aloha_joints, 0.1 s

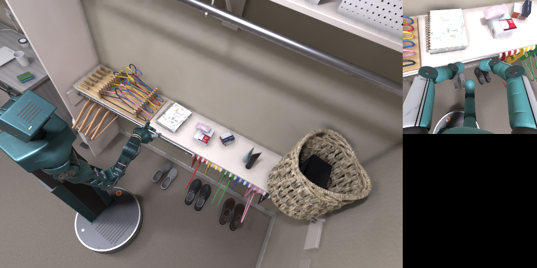R joints -67 13 137 47 -85 111, 159 456 1173, 14 76 -63, 83 -44 -34, 33, tips 0 -20 152, 23 14 152, -23 13 153. Torso joints 776. Base. Camera 673 -67 2320, -22 51 -83, 81 57 14
[-1.171, 0.221, 2.397, 0.820, -1.481, 1.945, 0.22, 0.000, -0.020, 0.152, 0.023, 0.014, 0.152, -0.023, 0.013, 0.153, 0.776, 0.000, 0.000, 0.000]

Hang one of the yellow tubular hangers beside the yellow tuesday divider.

[-1.171, 0.221, 2.396, 0.821, -1.481, 1.945, 0.22, 0.000, -0.019, 0.152, 0.023, 0.014, 0.152, -0.024, 0.013, 0.153, 0.776, -0.065, 0.000, -0.003]
